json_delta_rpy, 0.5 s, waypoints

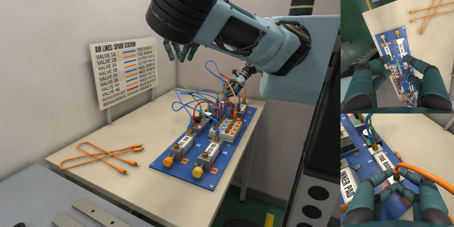R 353 -410 93, 47 57 -67, 82 -57 8, 7, tips 18 -13 130, 19 11 129, -19 4 130, -19 -5 130. L 346 200 397, 0 0 -100, 96 -28 0, 26, tips 18 21 131, 19 -21 131, -19 -21 131, -19 21 131. Base. Camera 36 790 495, 47 -79 -40, -86 -51 -2

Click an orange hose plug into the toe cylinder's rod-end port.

{"right": {"position": {"x": 0.7, "y": 0.0, "z": -3.3}, "rotation": {"roll": -0.1, "pitch": 0.1, "yaw": 0.0}, "grip": 0.00, "thumb": {"thumb_x": 0.2, "thumb_y": 29.2, "thumb_z": -16.8}, "index": {"index_x": 2.0, "index_y": -43.1, "index_z": -40.5}, "middle": {"middle_x": 0.0, "middle_y": -39.3, "middle_z": -38.5}, "ring": {"ring_x": 0.0, "ring_y": 40.5, "ring_z": -37.7}}, "left": {"position": {"x": 0.3, "y": 0.0, "z": -0.1}, "rotation": {"roll": 0.0, "pitch": 0.1, "yaw": 0.0}, "index": {"index_x": 0.0, "index_y": -0.8, "index_z": 0.0}, "middle": {"middle_x": 0.0, "middle_y": 0.2, "middle_z": 0.0}, "ring": {"ring_x": 0.0, "ring_y": 0.2, "ring_z": 0.0}}}
